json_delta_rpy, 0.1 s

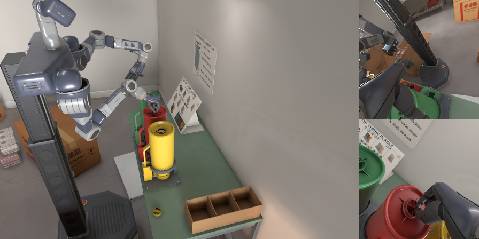R 462 91 991, 13 -2 -99, 99 2 13, 0, tips 13 42 123, 16 56 125, 7 45 63, -10 43 56, -22 42 51. L 401 376 1050, -4 7 -100, 77 64 1, 96, tips 15 36 106, 21 -130 107, 4 -131 108, -13 -131 105, -31 -125 84. Base. Camera 177 -1103 1779, 28 77 -57, 94 -33 2

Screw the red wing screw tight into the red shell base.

{"right": {"position": {"x": -2.0, "y": 0.7, "z": -0.6}, "rotation": {"roll": -0.2, "pitch": 0.1, "yaw": -12.4}}}
